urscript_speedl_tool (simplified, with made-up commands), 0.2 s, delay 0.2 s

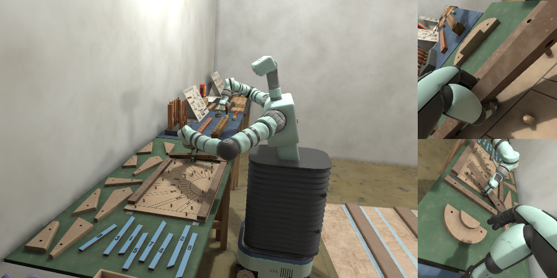R 105 444 1801, 0 100 0, -54 0 -84, 81, tips 13 -10 103, 18 89 104, 3 90 105. L -61 622 1459, -1 100 0, -23 0 -97, 0, tips 13 -39 101, 18 -45 103, 3 -45 103. Base. Camera 638, 1 32 95, 100 -4 0

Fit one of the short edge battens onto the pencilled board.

right: speedl(in_tool([0.002, -0.001, -0.001, 0.00, 0.00, 0.00]), a=5)
right: rq_move(0)
right: set_thumb([0.000, 0.000, 0.000])
right: set_index([0.000, 0.000, 0.000])
right: set_middle([0.000, 0.000, 0.000])
left: speedl(in_tool([0.007, -0.012, -0.023, 0.51, -0.05, -0.05]), a=5)
left: rq_move(255)
left: set_thumb([0.000, 0.000, 0.000])
left: set_index([-0.002, 0.007, -0.003])
left: set_middle([0.000, 0.000, 0.000])
set_base([0.000, 0.000, 0.00])
